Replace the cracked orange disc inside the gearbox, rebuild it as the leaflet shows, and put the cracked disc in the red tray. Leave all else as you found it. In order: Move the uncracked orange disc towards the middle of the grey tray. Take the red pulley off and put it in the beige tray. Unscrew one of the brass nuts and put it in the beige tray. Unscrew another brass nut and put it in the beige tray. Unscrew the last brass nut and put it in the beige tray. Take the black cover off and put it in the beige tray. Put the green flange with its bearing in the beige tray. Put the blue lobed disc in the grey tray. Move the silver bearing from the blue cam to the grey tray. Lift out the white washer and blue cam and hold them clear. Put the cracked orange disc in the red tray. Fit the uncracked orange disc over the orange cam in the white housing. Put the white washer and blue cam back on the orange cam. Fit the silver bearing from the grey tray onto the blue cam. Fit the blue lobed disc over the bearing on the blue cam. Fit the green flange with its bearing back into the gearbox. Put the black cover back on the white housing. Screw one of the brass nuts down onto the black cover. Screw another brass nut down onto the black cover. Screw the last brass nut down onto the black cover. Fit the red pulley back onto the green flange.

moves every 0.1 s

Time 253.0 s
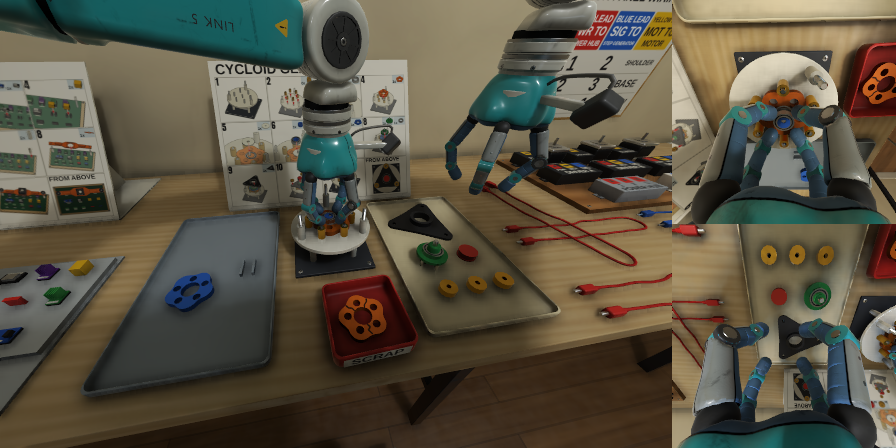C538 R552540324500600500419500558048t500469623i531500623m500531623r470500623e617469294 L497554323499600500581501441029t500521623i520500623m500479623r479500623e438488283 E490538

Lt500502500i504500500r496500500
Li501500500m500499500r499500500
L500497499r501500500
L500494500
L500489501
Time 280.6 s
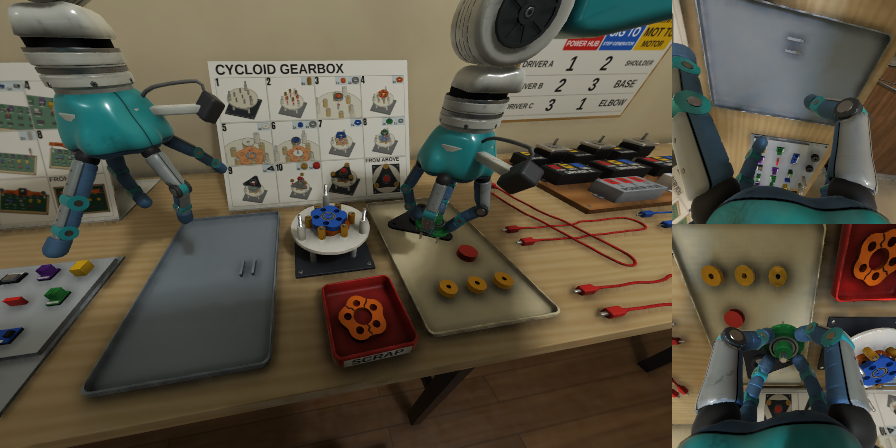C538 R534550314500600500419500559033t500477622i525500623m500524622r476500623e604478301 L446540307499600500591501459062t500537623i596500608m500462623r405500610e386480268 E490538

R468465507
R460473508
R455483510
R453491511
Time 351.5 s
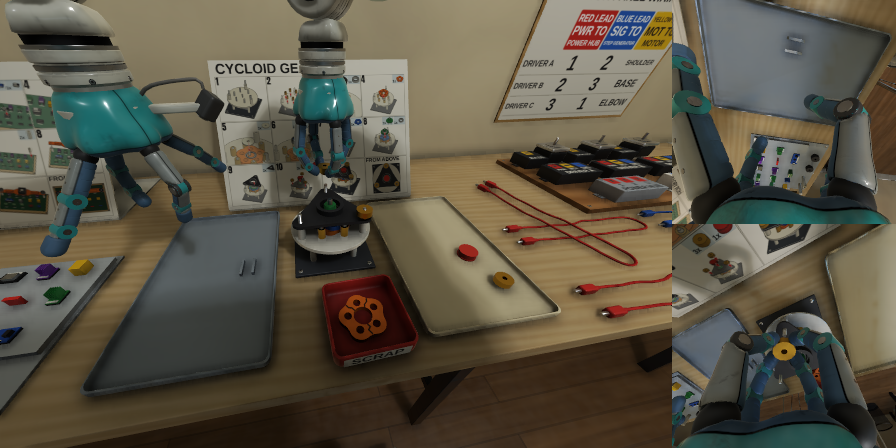C538 R495543337499600500550501413019t500484623i516500623m500516623r484500623e562475309 L446540307499600500591501459062t500537623i596500608m500462623r405500610e386480268 E490538

R500503499500483499500
R500503499500483500500
R500502499500483500500
R500502499500483500500
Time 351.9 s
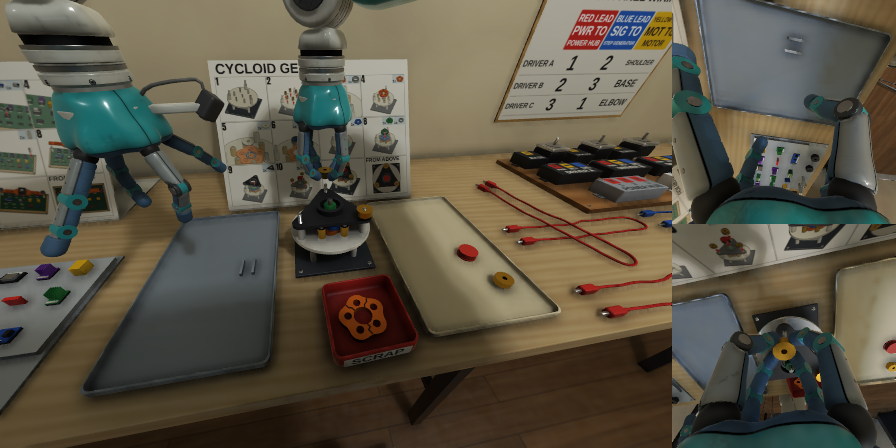C538 R495544337500600500570500429019t500484623i516500623m500516623r484500623e561476309 L446540307499600500591501459062t500537623i596500608m500462623r405500610e386480268 E490538

R500503499501483500500e499500500
R501503499501484500500
R501502499500488500500
R501503499500493500500
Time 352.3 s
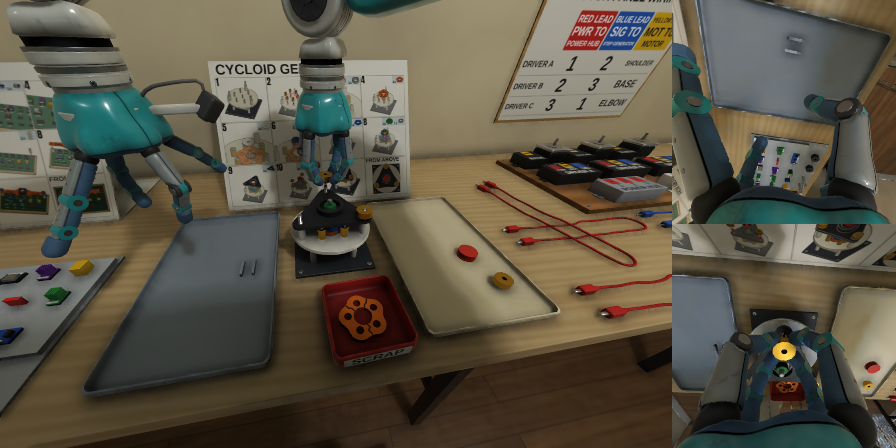C538 R495546336500600501585500447019t500484623i516500623m500516623r484500623e561477308 L446540307499600500591501459062t500537623i596500608m500462623r405500610e386481268 E490538

R500503499
R500503499
hold
hold
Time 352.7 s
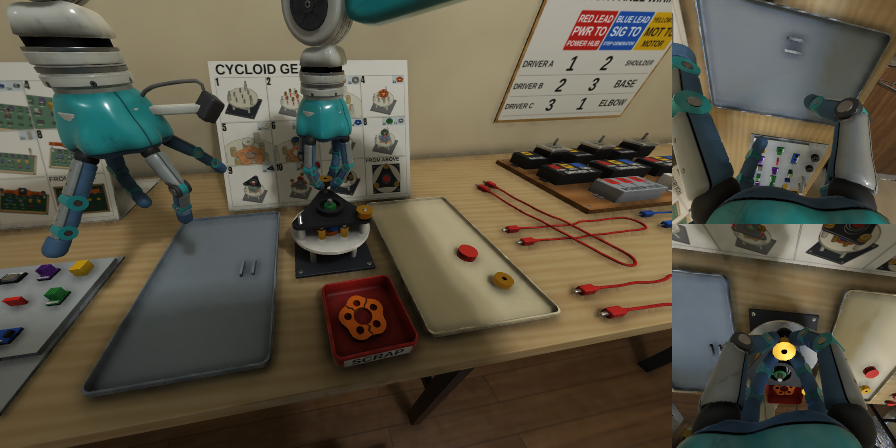C538 R495548336500600501586500449019t500484623i516500623m500516623r484500623e561478308 L446540307499600500591501459062t500537623i596500608m500462623r405500610e386481268 E490538

R500498499
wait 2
R500502499
R500505499m501481490
R500505499
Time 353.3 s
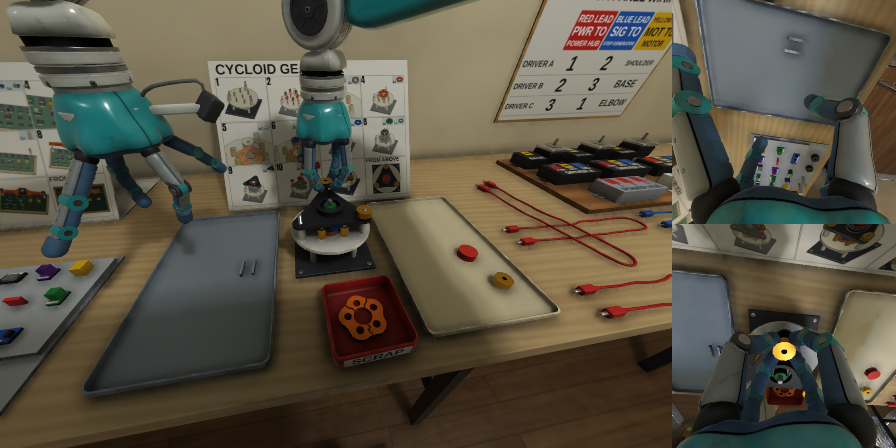C538 R495549336500600501586500449019t500484623i516500623m500516623r484500623e561479308 L446540307499600500591501459062t500537623i596500608m500462623r405500610e386481268 E490538

R500503499m501481490
R500501499m501481489
Rt500509495i486500493m501486493r513500493
Rt500511495i484500492m501484492r515500493
Rt500512494i482500491m501482491r517500491
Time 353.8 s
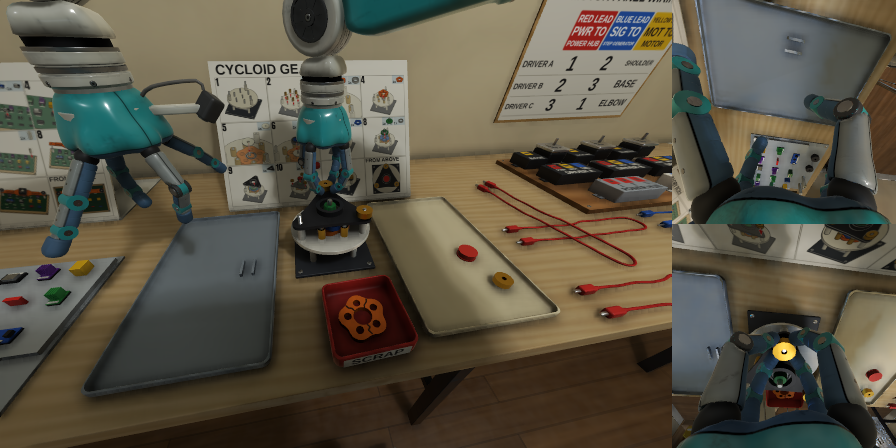C538 R495551336500600501586500449019t500484623i516500623m500517623r484500623e560479308 L446540307499600500591501459062t500537623i596500608m500462623r405500610e386481268 E490538

R500500500500504500500t500513493i480500489m501480489r519500490
R500500500500523500500m501480489
R501499500500543501500m501480490e499500501
R501499500500553501500m501481489
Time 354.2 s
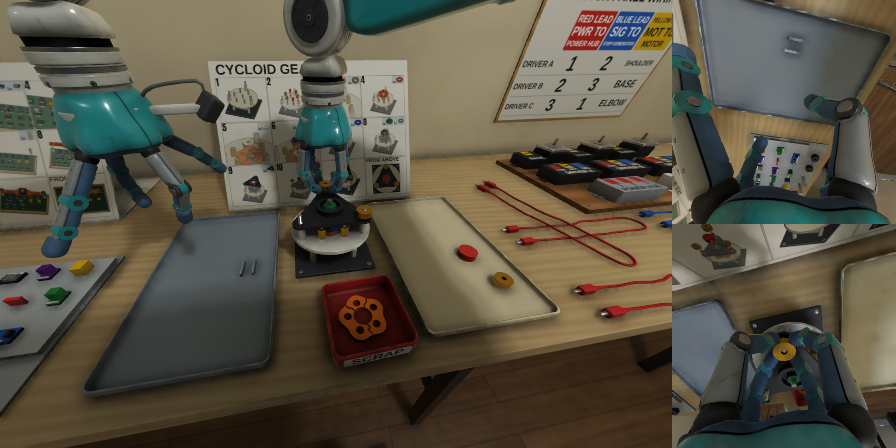C538 R495551336500600501565501424019t500484623i516500623m500517623r484500623e560480308 L446540307499600500591501459062t500537623i596500608m500462623r405500610e386481268 E490538

R501500500500555500500m501481489
R501500500500555500500m501481489
R502499499500555501500m501481490e500500501
R502499499500555501500m501481490
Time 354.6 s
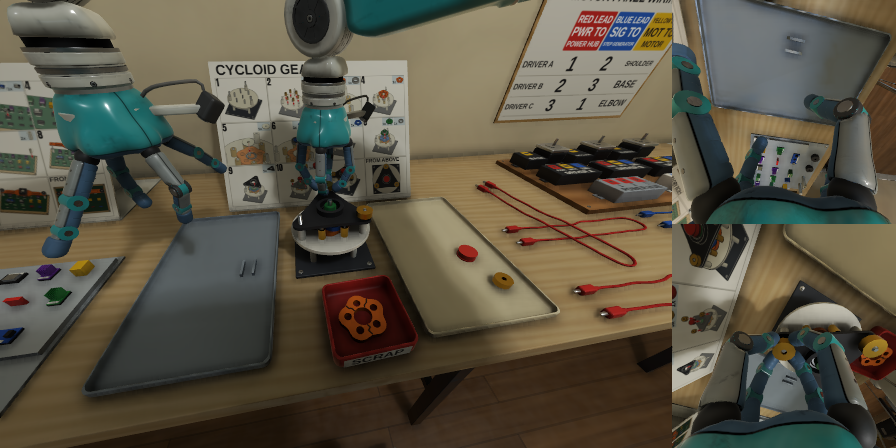C538 R495551336500600501487501401019t500484623i516500623m500516623r484500623e561480308 L446540307499600500591501459062t500537623i596500608m500462623r405500610e386481268 E490538

R502500499499554500500
R502499499499555500500
R502499499500556500500e501500500
R502500498500555500500
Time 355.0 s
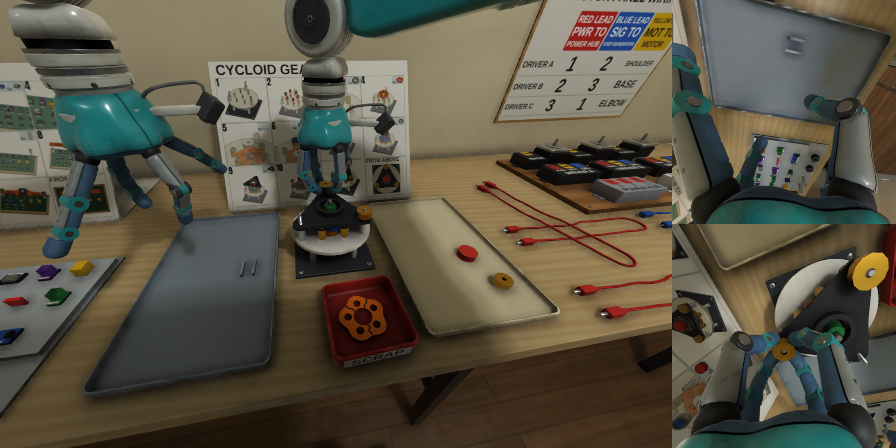C538 R495551336500600501413500452019t500484623i516500623m500517623r483500623e561481308 L446541307499600500591501459062t500537623i596500608m500462623r405500610e386481268 E490538

R502499498500554500500
R502499498499555500500
R501500498499555501500e501501500
R501500497500555500500
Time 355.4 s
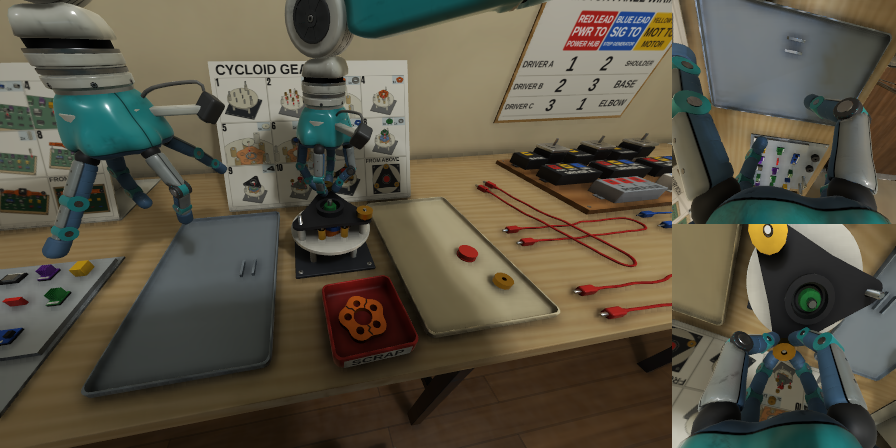C538 R495551336499600501405499531019t500484623i516500623m500517623r483500623e561481308 L446541307499600500591501459062t500537623i596500608m500462623r405500610e386481268 E490538

R501499497500555500500
R501500497499555500500
R500500497499555501500e500502500
R500499497500555501500
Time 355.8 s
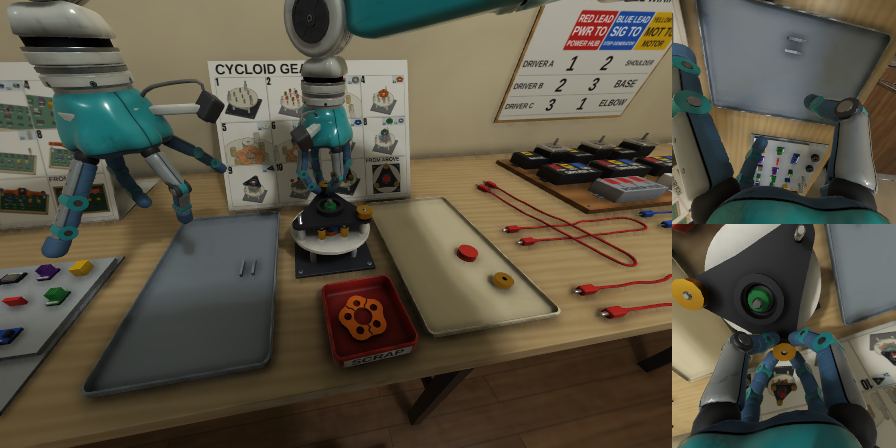C538 R495551336500600501459499591019t500484623i516500623m500517623r483500623e561482308 L446540307499600500591501459062t500537623i596500608m500462623r405500610e386480268 E490538

R500499498500554500500
R500500498499555500500
R499499498499555501500e500502499
R499499498500555501500
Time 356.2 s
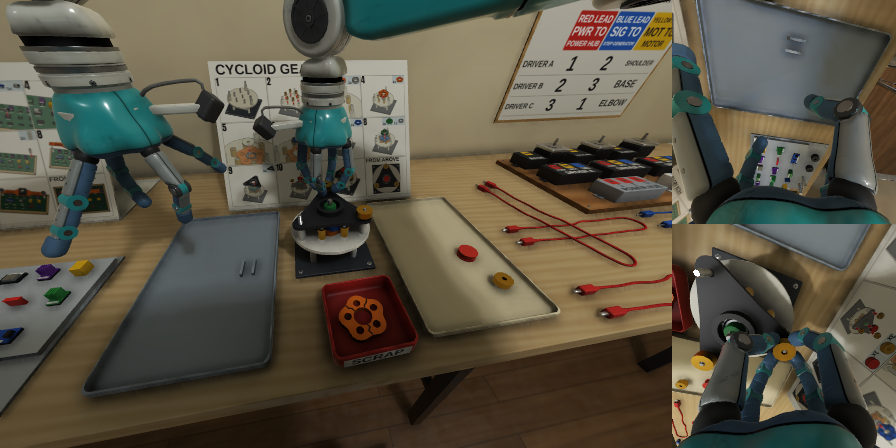C538 R495551336500600501540500592019t500484623i516500623m500517623r484500623e561483308 L446540307499600500591501459062t500537623i596500608m500462623r405500610e386481268 E490538

R499499498500555501500
R499499499500555501500
R499499499499554501500e498502500
R499499499499554501500
